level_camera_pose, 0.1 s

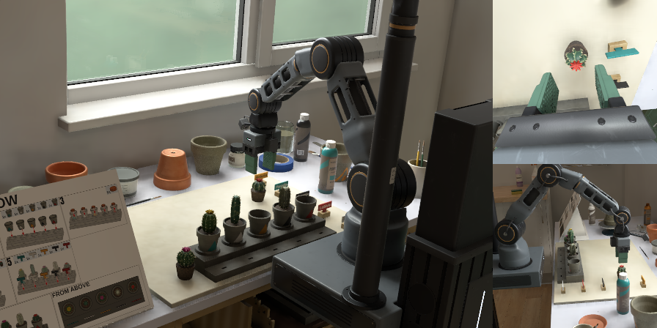R 88 730 1928, 1 100 -1, 75 0 66, 54. Base. Camera 846, 2 35 94, 100 -7 0
R522682732501600499575500566054 B500500500

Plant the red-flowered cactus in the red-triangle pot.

R522687733501600499575500567054
